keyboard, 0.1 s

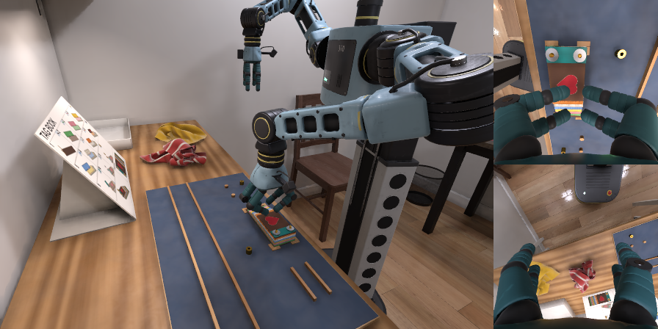R 20 145 1015, 0 100 0, 8 0 -100, 112, tips 19 -66 131, 19 66 131, -19 66 131, -19 -66 131. L 59 377 522, 0 100 0, -91 0 -42, 14, tips 19 15 109, 19 -15 108, -19 -15 109, -19 15 109. Base. Camera 440, 1 43 90, 100 -2 0

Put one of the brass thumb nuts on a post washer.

L> a7 w25 x1 index 0 -1 2 middle 0 -2 2 ring 0 2 2
